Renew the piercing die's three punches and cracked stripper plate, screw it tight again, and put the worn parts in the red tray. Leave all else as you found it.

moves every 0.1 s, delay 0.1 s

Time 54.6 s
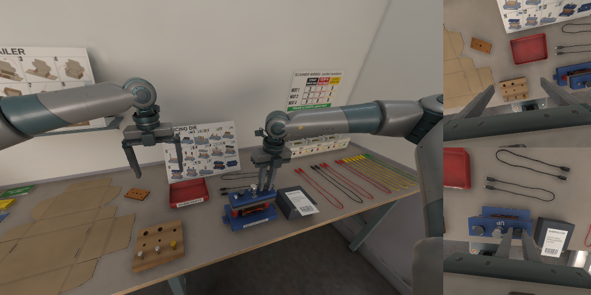C530 R542608357500600500590500543024e621527326 L446584351500600500597500524128e379528300

R499499498500424500500
R499499498500424500500e500508503
R499499498500425500500
R499499498500425500500
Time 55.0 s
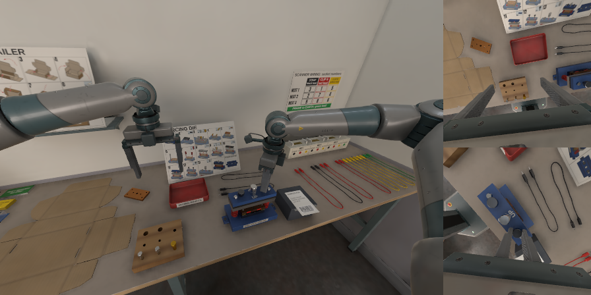C530 R542608357500600500528500596024e621530327 L446584351500600500597500524128e379528300

R499499498500425500500e499507503
R499499498500424500500
R499499498500424500500
R499499498500424500500e498507503
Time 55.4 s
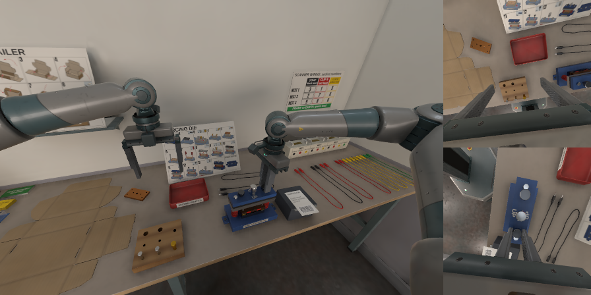C530 R542608357500600500448500585024e622532327 L446584351500600500597500524128e379528300

R499499498500424500500
R499499498500424500500
R499499498500425500500e498506503
R499499498500425500500
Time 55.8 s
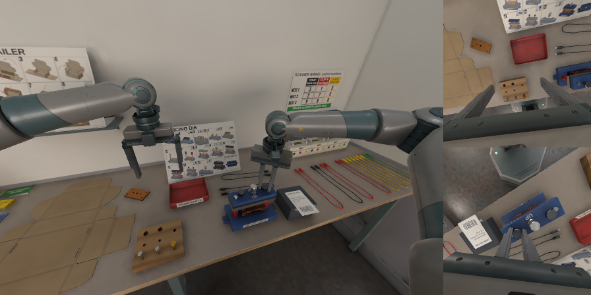C530 R542608357500600500400500508024e622534328 L446584351500600500597500524128e379528300

R499499498500425500500
R499499498500424500500e500506502
R499499498500428500500
R499499498500447500500
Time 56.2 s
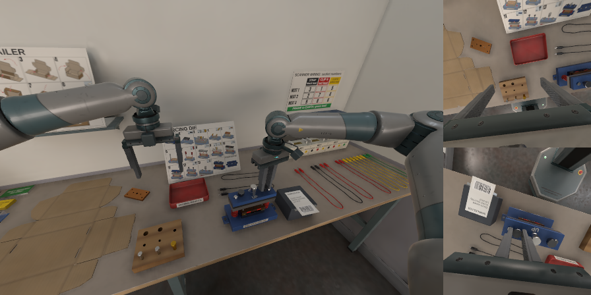C530 R542608357500600500425500433024e622536328 L446584351500600500597500524128e379528300

hold
hold
R500499498500496500500
hold
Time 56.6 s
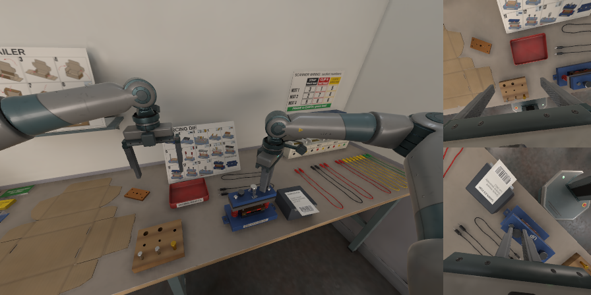C530 R542608357500600500438500421024e622537328 L446584351500600500597500524128e379528300

hold
hold
R500499498500524500511
R499499498500547500500e497495501
R499499498500566500500
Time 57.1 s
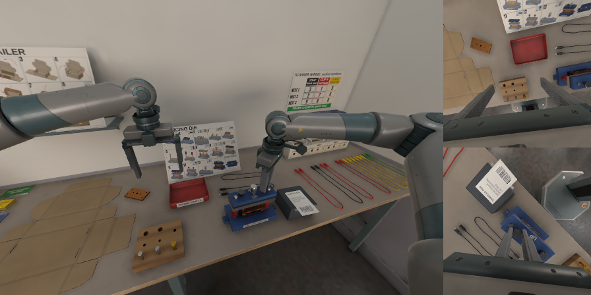C530 R542608357500600500430500428035e622537328 L446584351500600500597500524128e379528300

R499499499500572500500
R499499499500575500500e498493500
R500499499500575500500
R500499499500575500500
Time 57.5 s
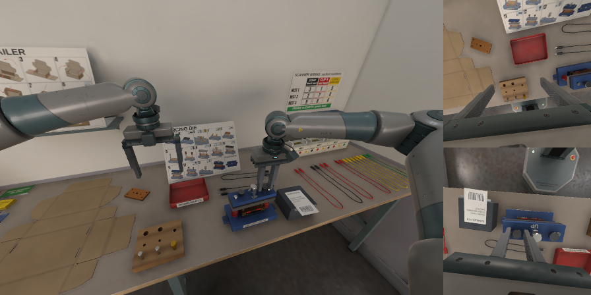C530 R542608357500600500400500499035e622534328 L446584351500600500597500524128e379528300

R499499499500575500500e498493500
R499499499500576500500
R499499499500576500500
R500498499501576500500e498492499
